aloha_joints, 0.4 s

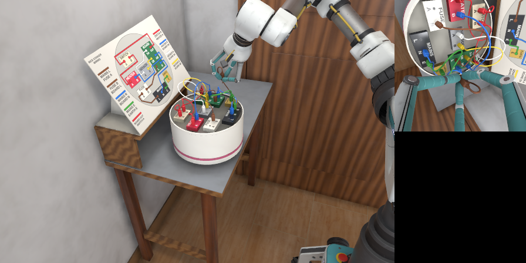R joints 142 39 -104 125 95 -103 123, 593 -197 1044, 39 -38 -84, 60 -58 54, 5, tips 0 -6 197, 10 4 198, -9 4 198. Torso joints 197. Base. Camera 339 714 1553, 29 -73 -61, -94 -32 -7
[2.476, 0.682, -1.810, 2.177, 1.656, -1.791, 2.140, 0.03, 0.000, -0.006, 0.197, 0.010, 0.004, 0.198, -0.009, 0.004, 0.198, 0.197, 0.000, 0.000, 0.000]

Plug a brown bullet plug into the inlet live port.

[2.477, 0.583, -1.873, 2.290, 1.684, -1.697, 2.350, 0.02, 0.000, -0.004, 0.197, -0.009, 0.001, 0.191, 0.010, 0.000, 0.191, 0.198, 0.000, 0.000, 0.000]
